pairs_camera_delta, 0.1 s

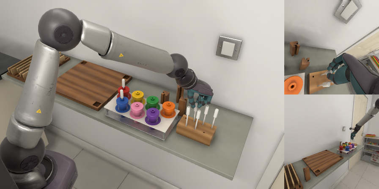R 203 36 942, 1 78 63, 92 -24 29, 6, tips 15 36 125, 24 57 125, 6 57 126, -9 40 65, -21 39 59. Base. Camera 762, -1 -78 -63

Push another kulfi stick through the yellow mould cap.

position x=+0 y=-7 z=-6 rotation rx=+0.0 ry=+0.0 rz=+0.1 grip=-6 thumb thumb_x=+0 thumb_y=+5 thumb_z=-2 index index_x=+0 index_y=+0 index_z=-1 middle middle_x=+0 middle_y=+0 middle_z=-1 ring ring_x=+0 ring_y=+0 ring_z=-2 little little_x=+0 little_y=+0 little_z=-2 | base forward=+0 left=+0 turn_left=+0.0
